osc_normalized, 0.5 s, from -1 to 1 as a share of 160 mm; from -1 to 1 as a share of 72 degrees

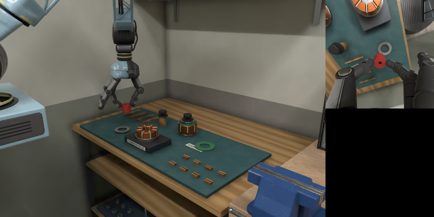R 585 190 135, -3 2 -100, -94 35 3, 31, tips 0 -28 176, 30 107 170, 0 27 178, -30 98 175. Camera -25 -826 497, 59 74 -32, 78 -63 -3

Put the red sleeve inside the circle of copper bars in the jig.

[-0.092, -0.732, 0.001, -0.001, -0.002, -0.056, 0.78, 0.000, 0.000, 0.000, 0.000, -0.044, 0.023, 0.000, 0.000, 0.000, 0.000, -0.007, 0.003]
